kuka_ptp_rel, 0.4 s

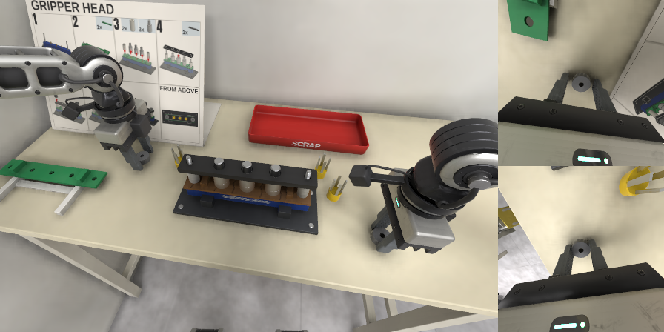R joints 86 69 -101 138 -102 81 -12, 289 -233 866, 0 0 -100, 99 -14 0, 31. L joints 99 48 -115 93 -84 72 -55, 477 256 865, 0 0 -100, 99 -14 0, 46. Torso joints 380. Base. Head 1 49. Camera 118 1 1250, 65 1 -76, 1 -100 0

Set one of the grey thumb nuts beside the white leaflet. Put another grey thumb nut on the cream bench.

R: PTP_REL {A1 0.12, A2 0.05, A3 0.09, A4 0.05, A5 0.18, A6 0.10, A7 -0.03}
R: GRIP(0.9)
L: PTP_REL {A1 6.51, A2 -1.15, A3 0.63, A4 4.68, A5 3.74, A6 4.37, A7 4.70}
L: GRIP(57.8)
SET_torso({t1 -0.9})
